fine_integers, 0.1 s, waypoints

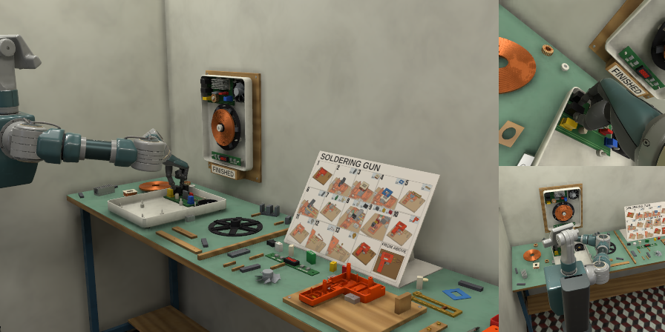R 650 -5 54, 3 0 -100, 100 0 3, 6, tips 16 32 125, 16 63 126, 7 45 63, -10 43 56, -22 41 51. Base. Camera -442 -1816 605, 61 76 -22, 78 -63 -1
64981,-516,5422,22061,22089,348,612,1570,3246,12457,1613,6264,12649,688,4452,6308,-979,4265,5598,-2152,4127,5090,0,0,0

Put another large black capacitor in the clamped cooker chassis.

65052,-514,5285,22070,22099,319,1221,1555,2742,12459,1514,6577,12533,688,4352,6608,-979,4065,5799,-2102,3977,5290,-5,7,1
